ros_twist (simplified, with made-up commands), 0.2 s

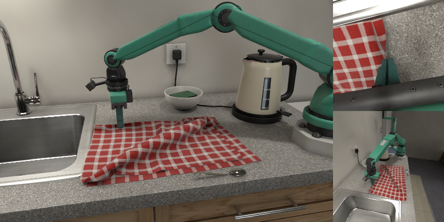R 576 261 19, 0 0 -100, 72 -70 0, 2. Camera -6 842 400, 52 -76 -38, -83 -56 -1

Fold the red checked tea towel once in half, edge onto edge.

twist: {linear: {x: 0.031, y: -0.036, z: 0.070}, angular: {x: 0.00, y: 0.00, z: 0.00}}
gripper: {position: 0.005}
